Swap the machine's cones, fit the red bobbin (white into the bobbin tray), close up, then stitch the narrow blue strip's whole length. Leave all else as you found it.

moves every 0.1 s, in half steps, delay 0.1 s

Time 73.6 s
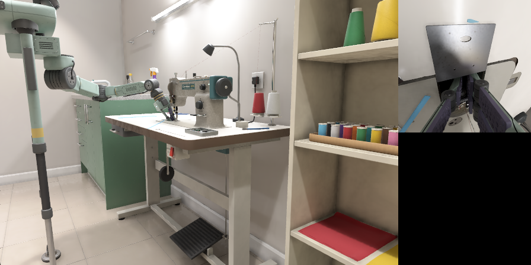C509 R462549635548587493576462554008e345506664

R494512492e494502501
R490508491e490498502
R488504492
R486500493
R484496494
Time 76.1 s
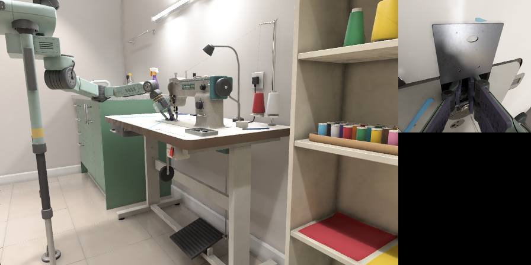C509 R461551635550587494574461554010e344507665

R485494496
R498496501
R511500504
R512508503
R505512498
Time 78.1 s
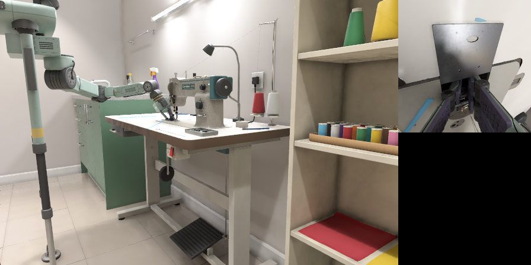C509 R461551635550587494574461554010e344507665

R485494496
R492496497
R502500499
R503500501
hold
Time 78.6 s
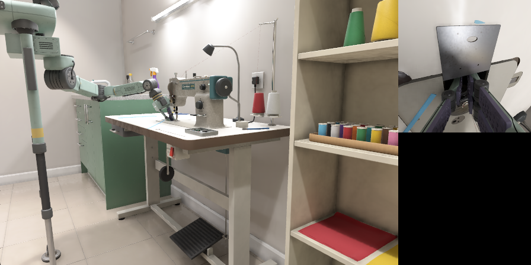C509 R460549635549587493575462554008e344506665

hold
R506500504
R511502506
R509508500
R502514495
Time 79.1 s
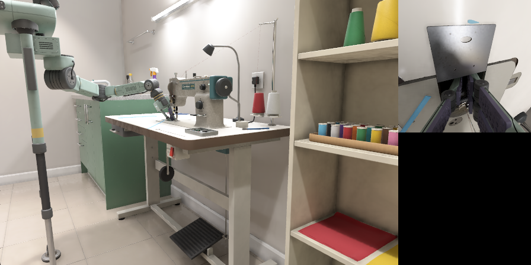C509 R462549635548587493576462554008e345506665

R494512492
R488508492
R488504492
R486500493
R484496494
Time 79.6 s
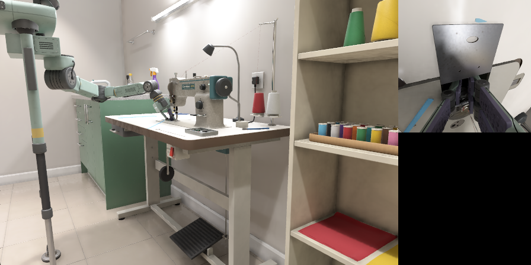C509 R461551635550587494574461554010e344507665

R487494495
R498496501
R511500506
R514508502
R505512498
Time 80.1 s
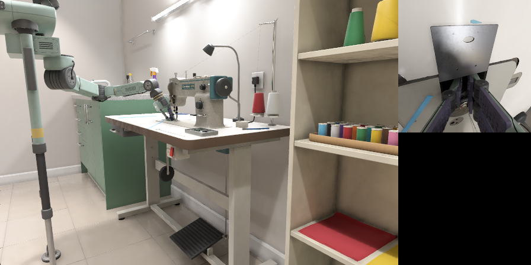C509 R461549635549587493575462554008e345506665

R494514492
R488508492
R488504492
R486500493
R484496494
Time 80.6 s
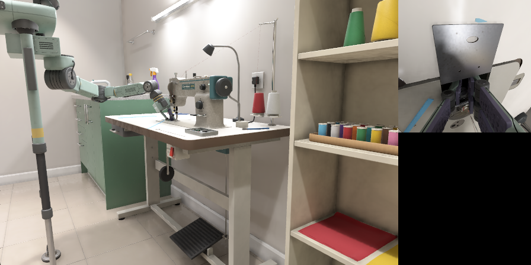C509 R461551635550587494574461554010e344507665

R487494495
R498496501
R511500506
R512508503
R505512498
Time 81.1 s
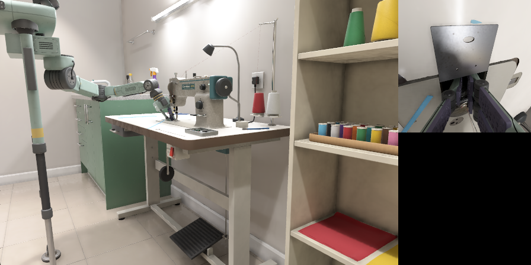C509 R461550635549587493575462554008e345506665

R494512492
R489508490
R488504492
R486500493
R484496494
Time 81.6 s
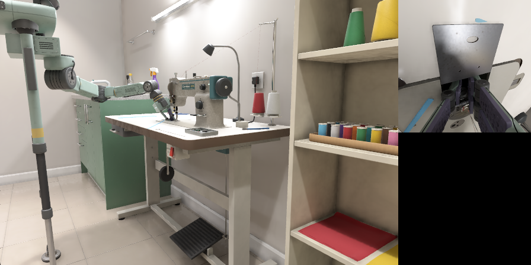C509 R461551635550587494574461554010e344507664

R487494495
R498496501
R511500506
R512508503
R505512498
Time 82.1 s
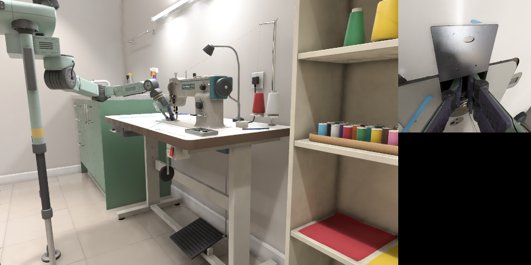C509 R461549635549587493575462554008e345506665

R494512492
R489508490
R488504492
R486500493
R484496494
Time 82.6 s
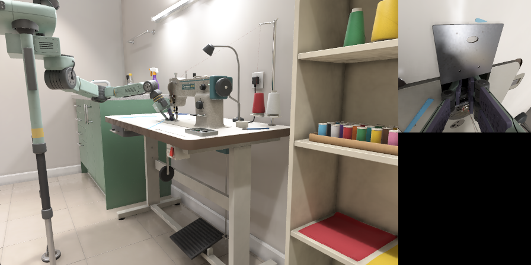C509 R461551635550587494574461554010e344507664

R487494495
R498496501
R511500506
R512508503
R505512498
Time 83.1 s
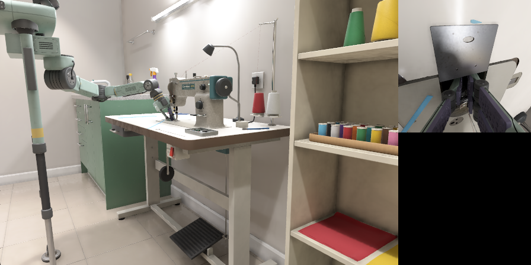C509 R461550635549587493575462554008e345506665

R494512492
R489508490
R488504492
R486500493
R484496494
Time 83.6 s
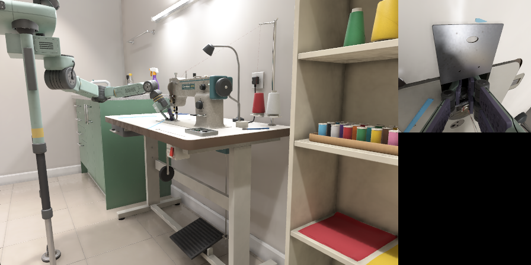C509 R461551635550587494574461554010e344508664

R485494496
R492496497
R502500499
R505502502
R503502501
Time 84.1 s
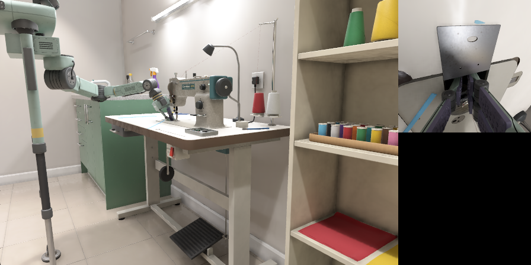C509 R460549635549587493575462554008e344507665

hold
hold
R506500504
R511502504
R509508500
R502512495
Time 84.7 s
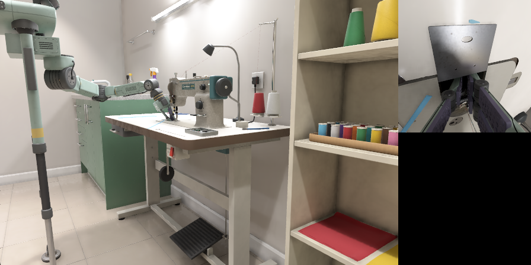C509 R461549635548587493576462554008e345506665

R492512493e492500501
R488508492
R488504492
R486500493
R484496494
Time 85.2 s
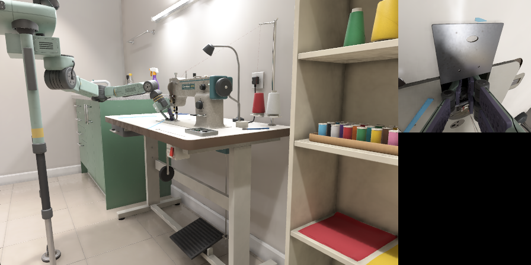C509 R461551635550587494574461554010e344507665

R487494495
R498496501
R511502506
R514508502
R505512498
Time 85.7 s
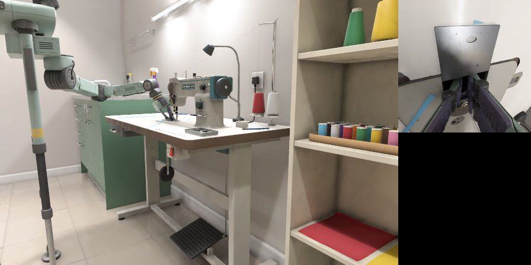C509 R461549635549587493575462554008e345506665

R494512492
R488508492
R488504492
R486500493
R484496494
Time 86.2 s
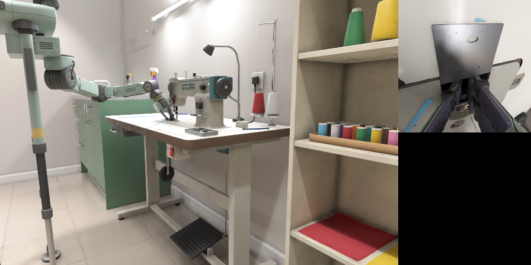C509 R461551635550587494574461554010e344507665

R487494495
R498496501
R511500506
R512508503
R505512498
